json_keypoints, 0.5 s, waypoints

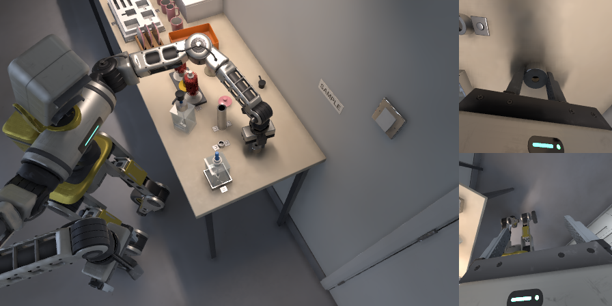R 365 -289 297, 0 0 -100, 0 -100 0, 110. L 543 292 20, 1 0 -100, 79 61 0, 42. Base. Camera 657 -370 1120, -16 47 -87, 94 33 1
{"right": {"points": [365.5, -289.2, 417.2, 365.4, -224.0, 297.3, 365.4, -354.0, 297.1]}, "left": {"points": [542.0, 292.2, 139.7, 567.2, 310.8, 19.8, 518.5, 272.9, 19.6]}, "base": [0.0, 0.0, 0.000]}

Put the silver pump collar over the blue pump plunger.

{"left": {"points": [541.3, 291.0, 163.5, 561.6, 307.7, 43.6, 522.5, 273.8, 43.4]}, "base": [-0.1, 0.0, 0.000]}
